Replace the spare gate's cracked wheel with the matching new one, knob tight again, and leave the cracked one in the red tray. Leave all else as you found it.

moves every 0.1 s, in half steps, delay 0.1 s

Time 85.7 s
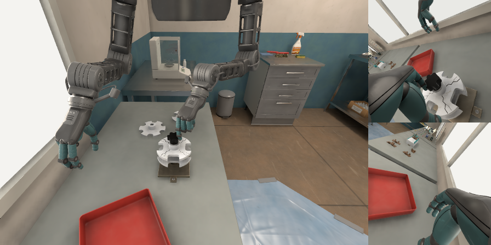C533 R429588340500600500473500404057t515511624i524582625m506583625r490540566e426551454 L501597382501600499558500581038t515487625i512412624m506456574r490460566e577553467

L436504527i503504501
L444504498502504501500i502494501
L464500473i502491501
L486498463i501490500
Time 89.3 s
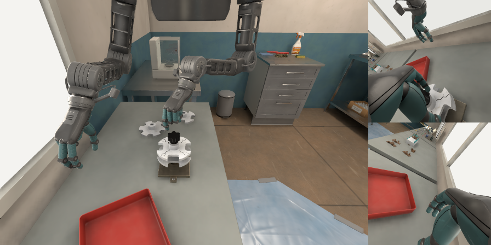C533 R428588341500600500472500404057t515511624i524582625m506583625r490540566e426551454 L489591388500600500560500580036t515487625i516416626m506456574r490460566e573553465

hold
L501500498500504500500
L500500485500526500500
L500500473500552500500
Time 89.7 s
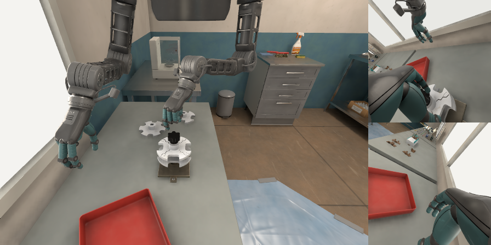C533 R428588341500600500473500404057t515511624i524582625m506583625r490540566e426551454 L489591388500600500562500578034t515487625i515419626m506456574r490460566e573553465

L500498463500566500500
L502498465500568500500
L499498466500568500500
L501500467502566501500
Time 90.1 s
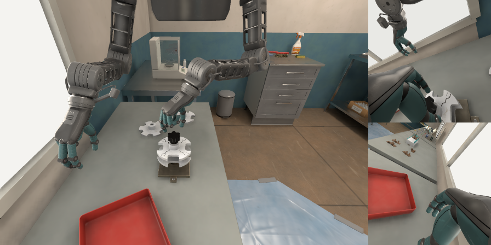C533 R428588341500600500472500404057t515511624i524582625m506583625r490540566e426551454 L489591381501600500591500542034t515487625i515419626m506456574r490460566e580548449

L500498471501556502500
L500502477499544502500
L499516489500526500500
L499528496t500495500i500506500
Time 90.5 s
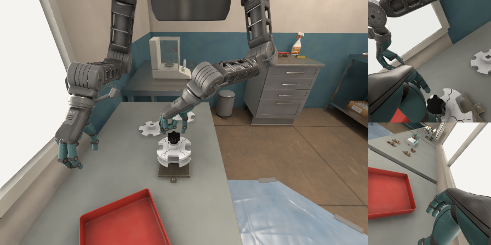C533 R429588341500600500472500404057t515511624i524582625m506583625r490540566e426551454 L489592375500600500600500506034t515487625i515419626m506456574r490460566e580541434

L500528500t500489500i500512500
L499518502t500489500i500512500
L500508500t500489500i500512500
Lt500500499i500501500
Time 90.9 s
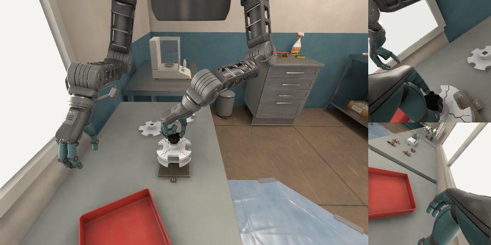C533 R429588341500600500473500404057t515511624i524582625m506583625r490540566e426551454 L489597375500600500600500505021t515479625i515430626m506456574r490460566e578541434

Lt501483495i502516495m500500499r500500499
Lt503466488i505532487m500500497r500500497
Lt505455480i508542478
Lt504462486i506536484m500500497r500500497
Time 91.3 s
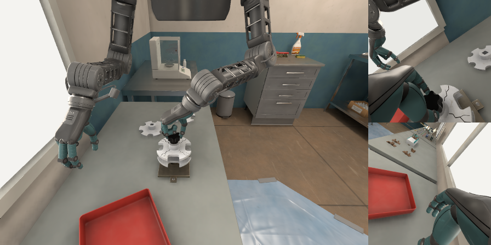C533 R428588341500600500472500404057t515511624i524582625m506583625r490540566e426551454 L489597375500600500600500505018t515477624i516432625m506456572r490460564e578541434

Lt503471490i504528489m500500497r500500497
Lt502478494i503522493m500500497
L500500500500488500500t502476493i503523492m500500497r500500497
L500502500500464500500t502480495i502520494m500500497r500499497
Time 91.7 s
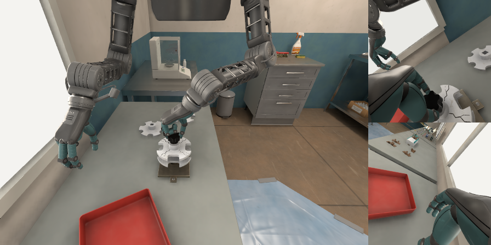C533 R428588341500600500472500404057t515511624i524582625m506583625r490540566e426551454 L489597375500600500600500505019t515477624i516432625m506456569r490460560e578541434

L502502501500438500500m500500497
L502500499500418500500t502477494i503522493m500500497r500499498
L502500501500408500500t503473491i503527490m500500497r500499498
L504500501500406500500t504468489i504531487m500499498e449536589
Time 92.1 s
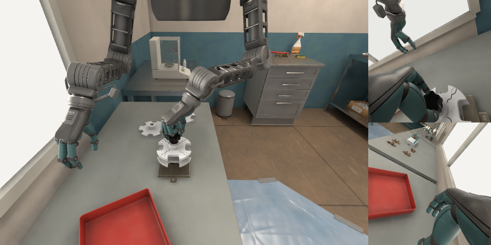C533 R428588341500600500472500404057t515511624i524582625m506583625r490540566e426551454 L489597375500600501586500550019t515477624i515432625m507456565r490459557e579546443

L504500499500404500500t505464487i507534485r500499499
L504500501501404498500t505461484i506538481m500499499r500499499e428518569
L503498503501404498500t507457481i504542478e447506526
L504498501499404498500e464496487
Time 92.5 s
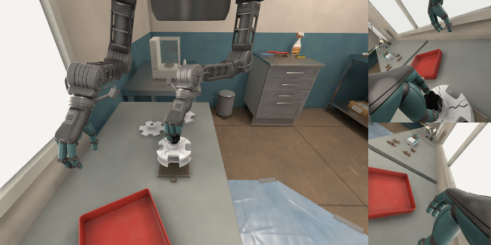C533 R428588341500600500472500404057t515511624i524582625m506583625r490540566e426551454 L489596375499600501535499594018t514476624i515431625m507455563r490457556e566552459

L504496501499424498500t506458481e474492474
L502496501499462498500
hold
Lt505465486i506537483r500499500
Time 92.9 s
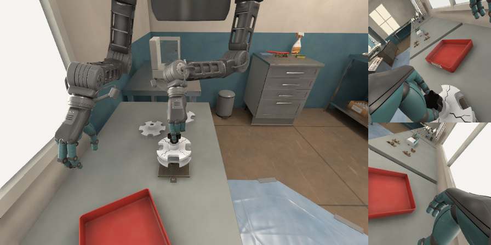C533 R428588341500600500472500404057t515511624i524582625m506583625r490540566e426551454 L490596375500600500493500600018t515476624i516431625m507455563r490457555e560551456

L500500500500500500500t503473491i504530488m500499498r500499499
Lt502481495i503522493
Li504521494m500500499
Lt500481495m500501501r500500501
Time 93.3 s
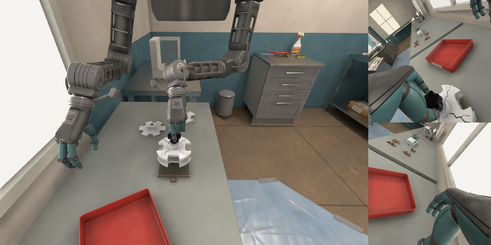C533 R428588341500600500473500404057t515511624i524582625m506583625r490540566e426551454 L490596375500600500493500600020t517477624i515431625m507454561r490456554e560551456

hold
L501502502
hold
hold
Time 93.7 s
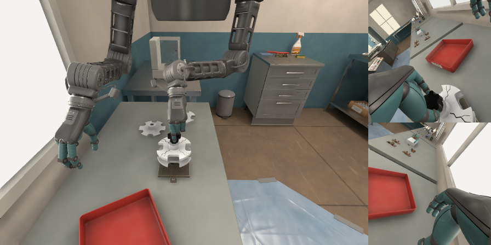C533 R428588341500600500473500404057t515511624i524582625m506583625r490540566e426551454 L490596375500600500493500600019t516477624i516431625m507455562r490456555e560551456

Lt501478494i503523492
Lt501473492i503527490
L499498502t502467488i504533486
L499482502t503463485i505537483e511496484
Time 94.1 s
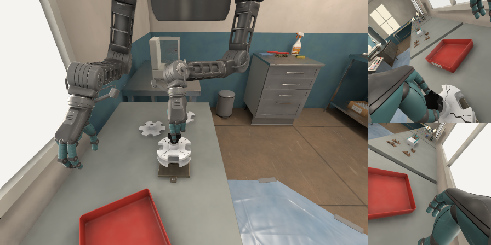C533 R428588341500600500472500404057t515511624i524582625m506583625r490540566e426551454 L490596375500600500493500600019t516477624i515431625m507455562r490456555e560551457

L501466498t503459483i507540480e520492468
L506456487t504458481i506542478e525488457
R504500501 L515456471t503464486i505536483e525486451
R522502511 L528462448t503472491i504529489m500499499r500500499e522484452
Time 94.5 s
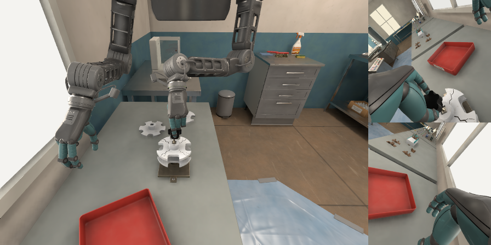C533 R428588341500600500472500404057t515511624i524582625m506583625r490540566e426551454 L491589373500600500493500600018t515476624i516431625m507455562r490456555e564550451

R547504524e504500522 L538470428t502480495i503522493e517484455
R570506539e499498531 L545474415t502481495i502521493e513482456
R585506545e495498532 L548474412m500500501e513480454
R594508550e501498532 L549474410e511476453
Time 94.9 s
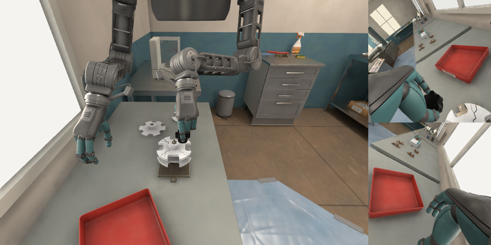C533 R439589347500600500472500404057t515511624i524582625m506583625r490540566e427551458 L499583358500600500493500600020t515478624i517432625m507454561r490456555e568546442

R596508551e514500529 L549472410e510474453
R596508551e508498521 L547472411e508470452
R598508551500500500500e508500517 L548472412e508468452
R596508551e502500509 L545474415
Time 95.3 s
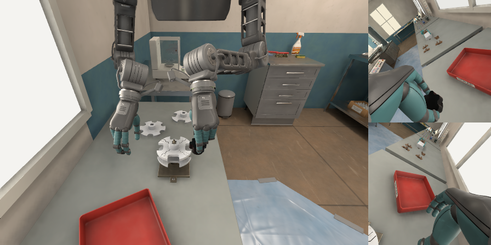C533 R459590358500600500472500404057t515511624i524582625m506583625r490540566e428551464 L510578339500600500493500600020t516478624i516432625m506454562r490456555e570540431

R597508553e511502505 L541476422t502477494i502522493m500501500r500501501e512462451
R594508550e507502496 L533480437499500502500t502478494i502521493e518460453
R592508550e516504496 L526486453t502477494i502522493r500500501e514468467
R576508541e508504486 L513494477t502478494i503521493
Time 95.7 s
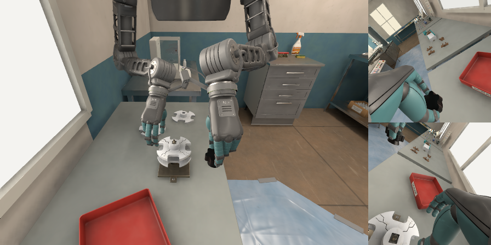C533 R480592369500600500472500404057t515511624i524582625m506583625r490540566e430551465 L518573324500600501493499600019t516478624i515432625m507455562r490457555e572532421

R559506532e506504485 Lt502479495i504520494
R530502517500500500500e503502490 L498498499
Li503520494
L500500500
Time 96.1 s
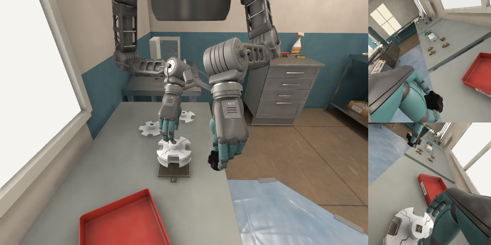C533 R490593375500600500472500404057t515511624i524582625m506583625r490540566e431552463 L519572322500600500493500600019t516478624i516432625m507455562r490457556e573530419

hold
R501504498
R503522497
R504540495
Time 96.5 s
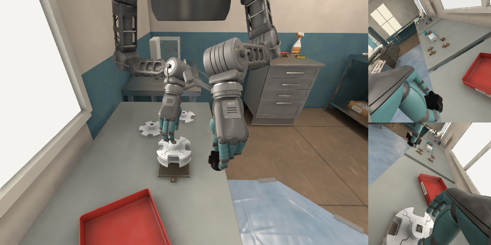C533 R490594374500600500472500404057t515511624i524582625m506583625r490540566e431552463 L519572322500600500493500600020t516478624i515432625m507455562r490457556e573531419

R503548497
R501546498t500506500i500494500m500494500
R500536500t500512500i500488500m500488500 Lt500479494
R500524500t500512500i500488500m500488500
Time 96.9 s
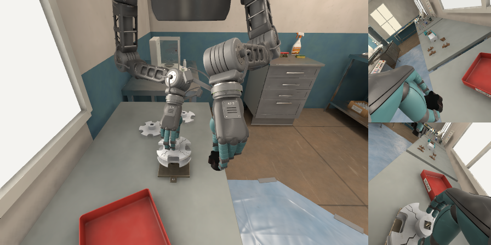C533 R490603374500600500472500404051t515514624i524579625m506580625r490540566e432552463 L519572322500600500493500600020t516478624i515432625m507455562r490457556e573531419

Rt500511500i500488500m500488500
R500504500t500510500i500498500m500495500
Rt501515496i499493498m500494497r500500498
Rt503532489i498485495m500487494r500500497
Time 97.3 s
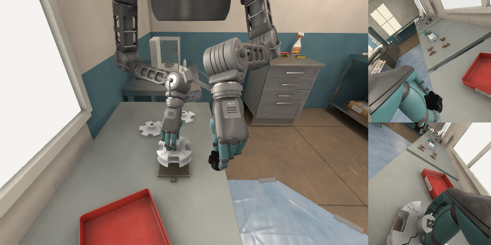C533 R490605373500600500472500404034t515522625i524570626m506570626r490540566e432552463 L519572322500600500493500600019t515478624i515432625m507455562r490457556e573531419

Rt505543480i497477492m499479490
Rr500500497
R500498500t505543480i496475491m499476490r500500497
R500480500
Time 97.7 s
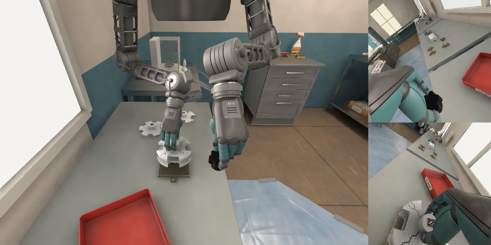C533 R491605374500600500472500404031t515524624i524570625m505570625r490540563e432552463 L519572322500600500493500600019t515478624i515432625m507455562r490457556e573531419

R498460499r500500497
R499442498
R497434495i498475492m501478491r500501497e496500491
R490440476500496500500
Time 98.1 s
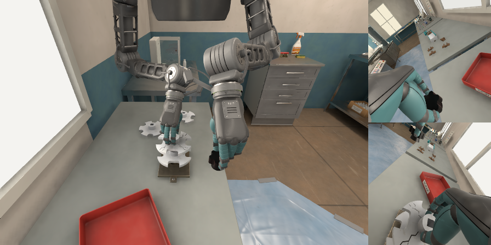C533 R491597374500600500472500404031t515524624i523570625m504570625r490540559e432552463 L519572322500600500493500600019t515478624i515432625m507455562r490457556e573531419

R482456455500492500500t504542481r500501498
R473484430500488500500t504541482i497476492r500501498
R466508411500486500500t504540482m501479491
R460524403500484500500t504539483i498477492r500501499
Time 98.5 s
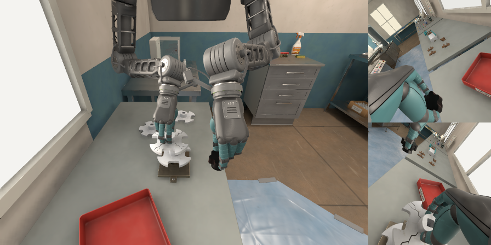C533 R486590363500600500479500402031t515524624i523570625m504570625r490542557e431552456 L519572322500600500493500600019t515478624i515432625m507455562r490457556e573530419

R460526403500484500500t503538484i498477493m501480492r500501499
R460528403500482500500i497478493e476488433
R461528403498482499500e478484431
R460528403498484499500
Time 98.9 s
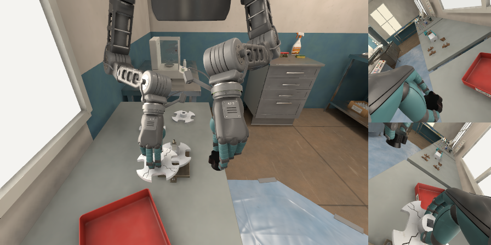C533 R478596342500600500491500400031t514524624i524569625m506570625r490543555e427550442 L519572322500600500493500600019t515478624i515432625m507455562r490457556e573531419

R461530405500484500500t504537485i497479493m499481492
R461530403500484500500
R461530403498484499500
R461528405498484499500
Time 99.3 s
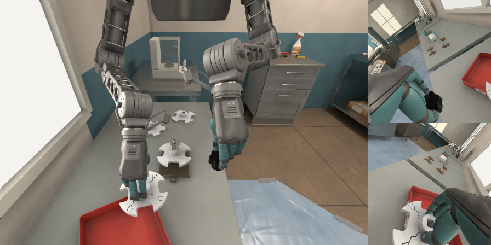C533 R470602321500600500503500400031t514524624i523569625m505570625r490543555e425546427 L519572322500600500493500600019t515478624i515432625m507455562r490457556e573530419

R463528412500484500500
R468522424500486500500
R477518441498490499500
R489510468498494499500
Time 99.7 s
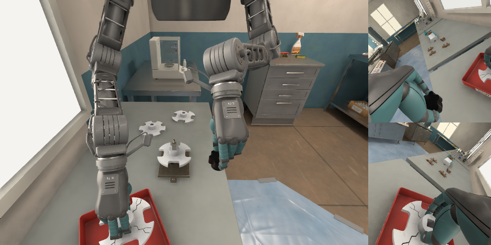C533 R463607304500600500514500401031t514524624i523569625m505570625r490543555e428540412 L519572322500600500493500600019t515478624i515432625m507455562r490457556e573530419

hold
hold
hold
hold
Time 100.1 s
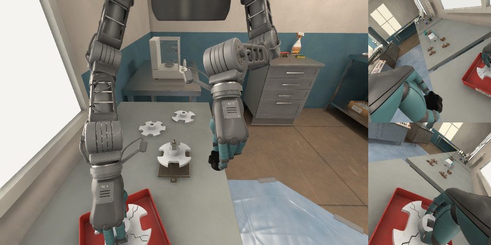C533 R462608301500600500515500401031t514524624i523569625m505570625r490543555e429538408 L519572322500600500493500600019t515478624i515432625m507455562r490457556e573530419

R498520499
R496542501
R498558501
R500560500
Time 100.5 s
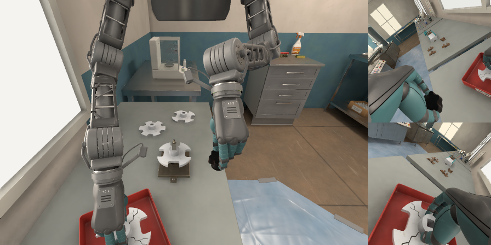C533 R461614301500600500515500401031t514524624i523569625m505570625r490543555e431538408 L519572322500600500493500600019t515478624i515432625m507455562r490457556e573530419

R501550498
R500536500
R498518499
hold
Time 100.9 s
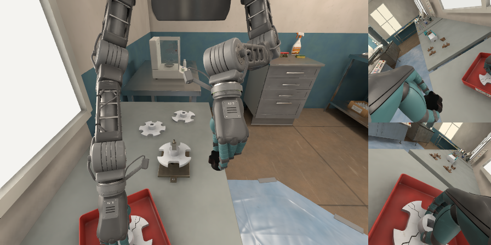C533 R462623301500600499515499401031t514523624i523569625m505569625r490543555e437536404 L519572322500600500493500600019t515478624i515432625m507455562r490457556e573530419

Rt504539484i498478493m501480493
Rt504540483m501480492 Lt500479495
Rt503532489i498483495m500484494
R501508504t500511498i498494499m499494499
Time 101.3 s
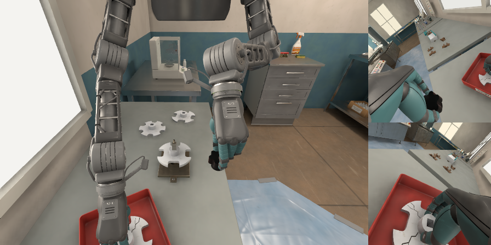C533 R461623301500600499515499401031t515523624i525569625m507570625r490543555e437536404 L519572322500600500493500600019t514478624i515432625m507455562r490457556e573530419

Rt500499500i499501500m499501500
Rt500497500i499504500m499503500
R500502506t500496500i499506500m499505500
R501482504t500486499i499515499m500515499r500498505
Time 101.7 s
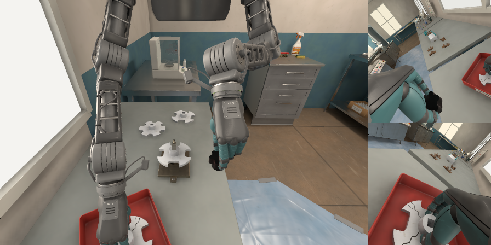C533 R462624301500600499515499401037t514520624i524572625m505572625r490543555e437536403 L519572322500600500493500600020t513478624i515432625m507455562r490457556e573530419

R499460504t501488500i500513500m501515500r500499505
R502438515500502500500t501493500i500506500m501507500r500499505
R507430533500504500500m501499500r500499506
R517442563502508501500t500502500
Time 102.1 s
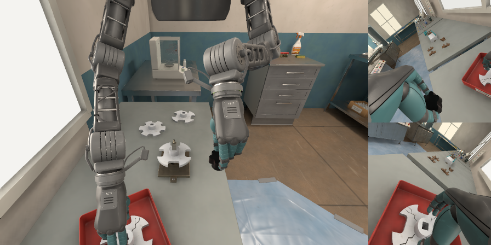C533 R462614303500600499514499401061t515509624i523584625m506585625r490541561e432538408 L519572322500600500493500600020t513478624i515432625m507455562r490457556e573530419

R522460588502510501500r500499504e457530577
R525472601500512500500
R524476603500512500500
R527474602501512498500 Lt503479495
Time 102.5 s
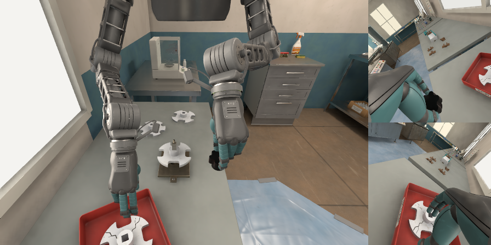C533 R466606322499600499507499400057t515511624i523583625m506583625r490540566e423544424 L519572322500600500493500600020t513478624i515432625m507455562r490457556e573531419

R527474600501510498500
R527474602502510501500
R527474602502512501500
R527474600500512500500
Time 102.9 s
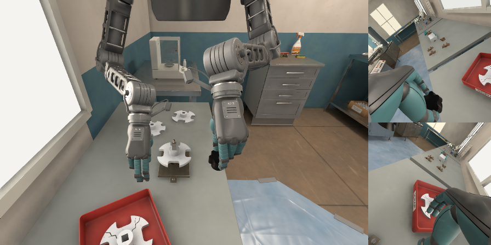C533 R471600343500600500499500400057t515511624i523583625m506583625r490540566e420548441 L519572322500600500493500600020t514478624i515432625m507455562r490457556e573531419

R525476599500512500500
R525480601502512501500e500498573
R526486603502512501500
R526492603502512501500
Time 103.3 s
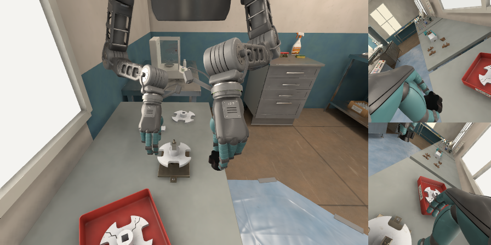C533 R477595364500600500489500401057t515511624i523583625m506583625r490540566e420549458 L519572322500600500493500600020t514478624i515432625m507455562r490457556e573531419

R528500604500512500500
R526504603500510500500
R524508603500510500500e506480573
R524516603502512501500e507478569
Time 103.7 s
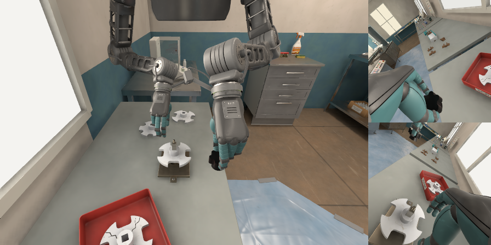C533 R482595386500600500481500402057t515511624i523583625m506583625r490540566e422547475 L519572322500600500493500600020t514478624i515432625m507455562r490457556e573530419

R527522602502512501500e510476567
R527526602500512500500e510474565
R527526602500512500500e511472562
R525526601500512500500e510470557
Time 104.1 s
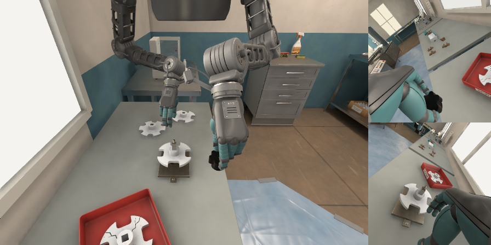C533 R487600408500600500472500404057t515511624i523583625m506583625r490540566e423541489 L519572322500600500493500600020t514478624i515432625m507455562r490457556e573530419

R525526601500510500500e512470551
R525526601500510500500e513472548
R525526601500512500500e504482528
R525526601500512500500e499490512
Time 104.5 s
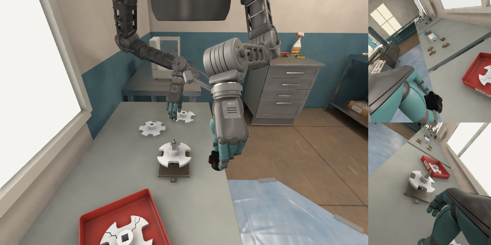C533 R492605429500600500464500407057t515511624i523583625m506583625r490540566e425535500 L519573322500600500493500600020t514478624i515432625m507455562r490457556e573531419

R523526600502512501500e503490511
R525524599502512501500e505496506
R525524595500510500500e509500505
R519520578500508500500e506508495
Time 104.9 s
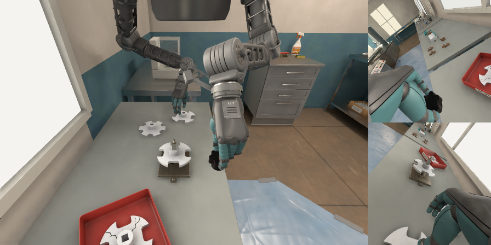C533 R497610451500600500456500410057t515511624i523583625m506583625r490540566e426533503 L519572322500600500493500600020t514478624i515432625m507455562r490457556e573530419

R515516563502508501500e506508493
R509510534
hold
hold
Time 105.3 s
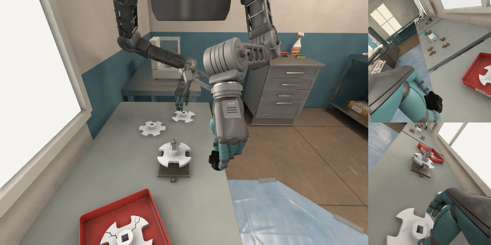C533 R500613462500600500453500412057t515511624i523583625m506583625r490540566e427535502 L519572322500600500493500600020t514478624i515432625m507455562r490457556e573531419

hold
R501520498
R501538498
R501546496
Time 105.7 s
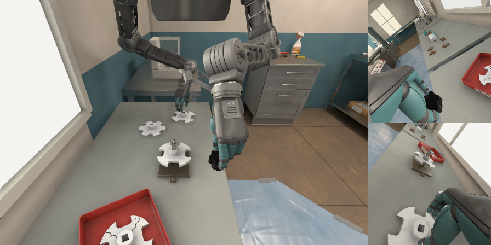C533 R500616461499600500453500412057t515511624i523583625m506583625r490540566e428535502 L519572322500600500493500600020t514478624i515432625m507455562r490457556e573531419

R501542498t500506500i501494500m500494500
R500532500t500512500i501488500m500488500
R500522500t500512500i500488500m500488500
R500512500t500511500i500488500m500488500
